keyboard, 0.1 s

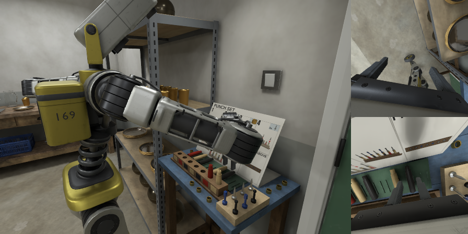R 230 418 686, 7 100 4, 51 0 -86, 35. L -454 338 1020, 0 100 0, 100 0 -8, 110. Base. Camera 482, 0 28 96, 100 2 0

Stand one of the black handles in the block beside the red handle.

R> f1
